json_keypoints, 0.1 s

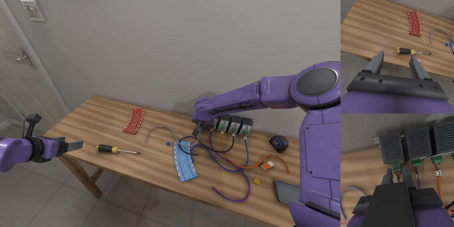R 606 -325 862, 41 -27 -87, -55 -83 0, 29. L 560 251 963, 62 -34 -70, -48 -88 0, 70. Base. Camera 130 -22 1416, 72 -20 -67, -27 -96 0
{"right": {"points": [557.1, -292.8, 966.8, 619.5, -304.7, 862.2, 592.5, -345.5, 862.1]}, "left": {"points": [485.3, 292.2, 1047.5, 538.4, 211.8, 962.9, 581.6, 291.0, 962.9]}, "base": [0.0, 0.0, 0.000]}

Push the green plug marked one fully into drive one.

{"right": {"points": [556.2, -292.0, 967.2, 619.6, -302.6, 862.6, 590.9, -345.9, 862.5]}, "left": {"points": [485.5, 291.8, 1047.9, 538.6, 211.4, 963.3, 581.9, 290.7, 963.3]}}
